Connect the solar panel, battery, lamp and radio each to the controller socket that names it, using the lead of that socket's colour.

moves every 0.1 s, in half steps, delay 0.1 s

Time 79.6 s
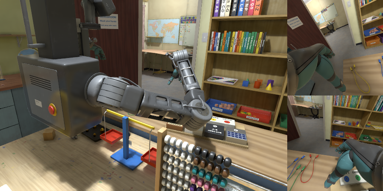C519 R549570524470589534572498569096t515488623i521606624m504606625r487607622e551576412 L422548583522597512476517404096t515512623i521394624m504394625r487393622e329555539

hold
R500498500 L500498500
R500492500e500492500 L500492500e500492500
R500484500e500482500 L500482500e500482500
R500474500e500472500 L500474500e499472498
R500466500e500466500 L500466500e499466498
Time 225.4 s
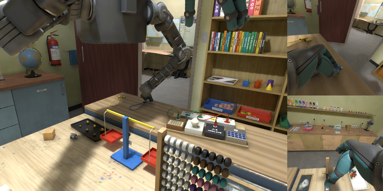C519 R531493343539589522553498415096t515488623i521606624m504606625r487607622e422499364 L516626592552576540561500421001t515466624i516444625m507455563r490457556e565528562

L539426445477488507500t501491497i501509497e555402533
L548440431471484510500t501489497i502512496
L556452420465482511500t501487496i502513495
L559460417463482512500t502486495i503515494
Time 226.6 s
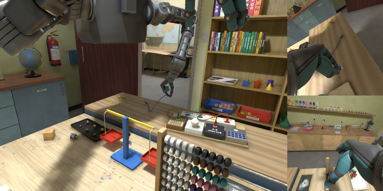C519 R531493343539589522553498415096t515488623i521606624m504606625r487607622e422499364 L547601545523597490588475461001t515466624i516445625m507455563r490457556e575474583

L557502413453474517500
L554502417454474516500
L549502419456476515500
L548504422458476514500
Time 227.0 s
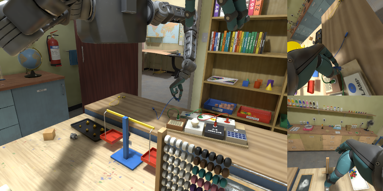C519 R531493343539589522553498415096t515488623i521606624m504606625r487607622e422499364 L558600526516592463596477486000t514465624i519445626m506455563r490457556e575473583

L546504423460478513500
L545506424460478513500t505484495i500516493
L543512425461478515500t505486496i499514494
L543526425461478515500t505488496i500512495
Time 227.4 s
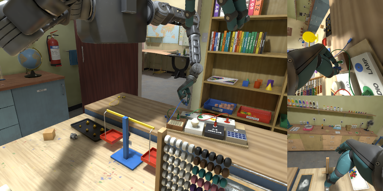C519 R531493343539589522553498415096t515488623i521606624m504606625r487607622e422499364 L567601510515580441599485506000t515465624i519445626m506455563r490457556e577479580

L538538429463480512500t504485495i501513495e529566447
L532548439470484508500t503483494i503514494
L526546453482490504500t502483494i503516494
L516540470491494504500
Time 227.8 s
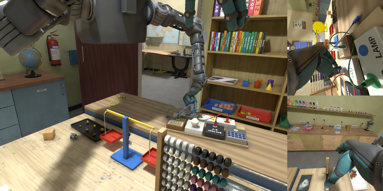C519 R531493343539589522553498415096t515488623i521606624m504606625r487607622e422499364 L575607496518565426598497521000t517465624i516445625m507455563r490457556e583491570

L510528479496496502500t501485495i501515494
L507518487t501490497i500510496
L505510493t500493498i500508497
hold
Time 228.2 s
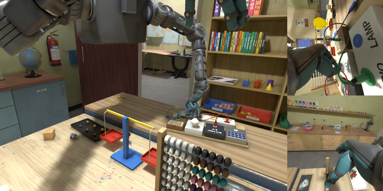C519 R531493343539589522553498415096t515488623i521606624m504606625r487607622e422499364 L578613490519562424597500524000t517465624i516444626m507455563r490457556e584499564

hold
L498500501r500501501
hold
hold
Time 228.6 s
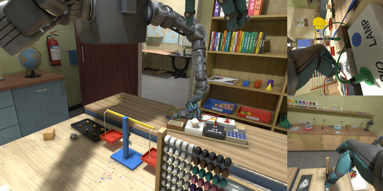C519 R531493343539589522553498415096t515488623i521606624m504606625r487607622e422499364 L578614490519562424597500524001t517466624i516444626m507455563r490457556e584499564

L499496503
L496492506
L494484514
L489474519502502499500
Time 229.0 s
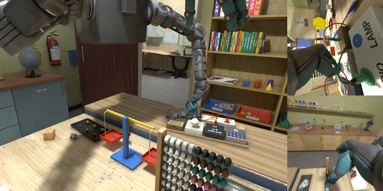C519 R531493343539589522553498415096t515488623i521606624m504606625r487607622e422499364 L578613491519562424597500524001t517466624i516444626m507455563r490457557e584498564

L486462530506502499500
L480452537513504498500
L473446549521506498500
L468448556529510499500
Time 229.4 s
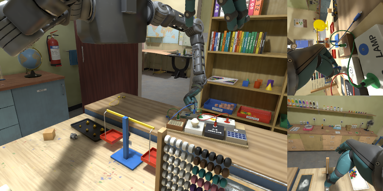C519 R531493343539589522553498415096t515488623i521606624m504606625r487607622e422499364 L574605497518566427597497522001t517466624i516444626m507455563r490457557e582491571

L462460562538512499500
L458476564544514498500t500491497i502510496m500500501
L457486566549516495500t500489497i502512496
L454494570551518495500t500487496i502514495m500499500r500499499
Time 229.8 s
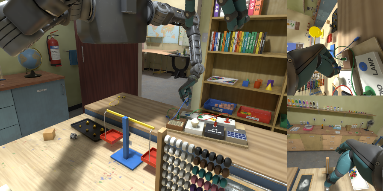C519 R531493343539589522553498415096t515488623i521606624m504606625r487607622e422499364 L566599511514583446599491513001t516466624i516445625m507455563r490457557e577478580

L453496571554518495500t501488496i502512496m500500499
L452500573556518496500t501486496i502513495
L454504572556518496500t501485495i503515494
L454512572555518495500t501483494i503517493
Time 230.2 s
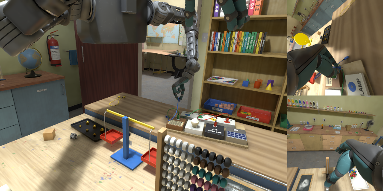C519 R531493343539589522553498415096t515488623i521606624m504606625r487607622e422499364 L557598526513597478599486496000t516465624i516445626m507455563r490457556e575474583

L454528570557518494500
L455544567557518494500
L456556564557518494500t502483494
L454564564557516494500
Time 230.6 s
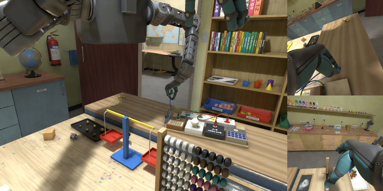C519 R531493343539589522553498415096t515488623i521606624m504606625r487607622e422499364 L548605541516598514597487479000t515465624i516445626m507455563r490457556e578482578

L454568564555516495500
L455568563555518495500e496618435
L460564558551516495500
L462560550543514496500
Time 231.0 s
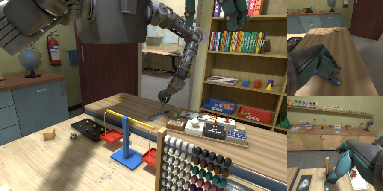C519 R531493343539589522553498415096t515488623i521606624m504606625r487607622e422499364 L540618555524585547593494463000t515465624i516445626m507455563r490457556e581503566

L474552538529508499500
L484542526517506498500
L490534516t502485495i503516494
L494530510t501490497i502511496
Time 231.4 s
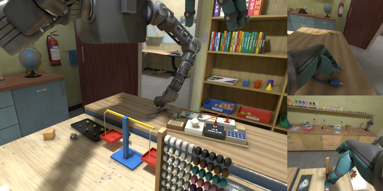C519 R531493343539589522553498415096t515488623i521606624m504606625r487607622e422499364 L535627563529574561591500458000t515465624i516445626m507455563r490457556e577519557

L496522506t501493498i501508497
L499516503
L500508500t501492498m500500501r500501501
Lt501491497i502509497
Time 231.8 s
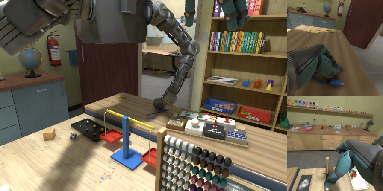C519 R531493343539589522553498415096t515488623i521606624m504606625r487607622e422499364 L534631564529574561591500458001t516466624i516445625m507455563r490457556e575523555

Lt500489497i502511497
Lt500487496i502512496
Lt500486495i502514494m500500499r500499499
Lt500491498i501509497
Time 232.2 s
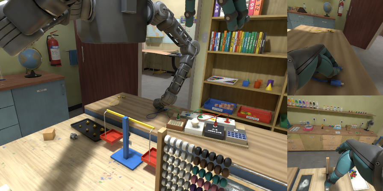C519 R531493343539589522553498415096t515488623i521606624m504606625r487607622e422499364 L534631564529574561591500458000t516465624i517445626m507455564r490457557e575523555

Lt500499500i500501500m500499500r500501500
Lt500502500i500498500m500500501r500501501
Lt500504500i500496500
Lt499507499i499491499m500501502r500500502
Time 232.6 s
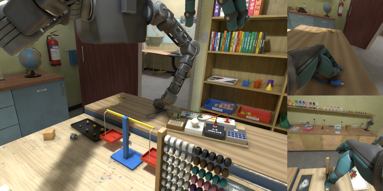C519 R531493343539589522553498415096t515488623i521606624m504606625r487607622e422499364 L534631564529574561591500458003t517467625i517443626m507455564r490458556e575523555

Lt499507499i499491499m500502504r500501505
Lt499503500i499494500m500500503r500501505
Lt499498500i499499500m500500507r500501505
L500500500r500501505
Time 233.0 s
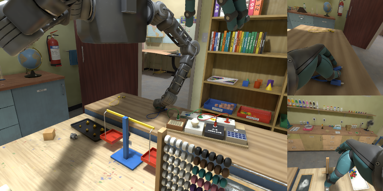C519 R531493343539589522553498415096t515488623i521606624m504606625r487607622e422499364 L534631564529574560591500458013t516473624i516434625m507456567r490459561e575523555

L500502500m500500505
L502504499
L502506499t500501500m499500502
Lt500496499i501505499
